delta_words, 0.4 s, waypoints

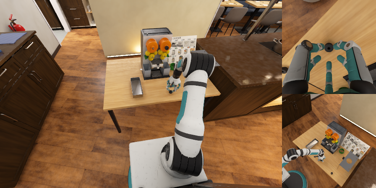R 295 757 669, 0 100 0, -9 0 100, 52, tips 0 -33 146, 32 -11 146, 20 27 147, -20 28 146, -32 -10 146. Base. Head -9 52. Camera 823, 0 78 62, 100 0 0

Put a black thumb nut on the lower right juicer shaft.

R right 1 down 48 cw 6 close 1t500500500i500500500m500500500r500500500l500500500 B500500500
